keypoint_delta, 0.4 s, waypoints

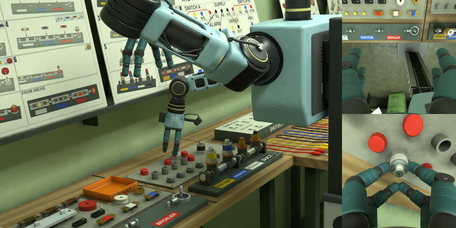R -33 562 1861, -19 98 1, -4 0 -100, 23, tips 19 -19 131, 19 20 131, -19 5 128, -19 -6 128. L -67 209 1403, 0 100 0, 60 0 80, 112, tips 19 66 131, 19 -66 131, -19 -66 131, -19 66 131. Base. Camera 597, -1 23 97, 100 5 0

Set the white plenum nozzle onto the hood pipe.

R510420500499500486501500514t500510497i500484495m500495498r500505498 L500500500500500500500500500 B500500500
